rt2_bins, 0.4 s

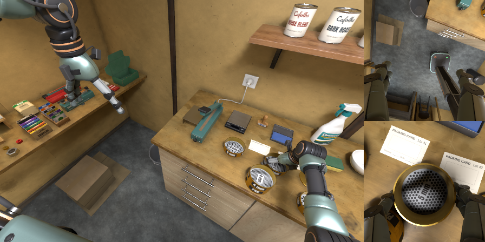R 659 -307 30, 33 7 -94, 22 -98 0, 106, tips 0 -63 147, 12 60 148, -12 60 147. L 408 360 448, 0 0 -100, 0 -100 0, 126, tips 0 75 145, 12 -74 147, -12 -74 147. Base. Camera 132 24 742, 68 20 -71, 28 -96 0

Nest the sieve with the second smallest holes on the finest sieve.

0 128 128 150 128 128 128 77 128 133 127 128 123 128 128 123 128 128 128 128 128 128 128 0 128 128 128 128 128 128 128 128 128 128 128 128
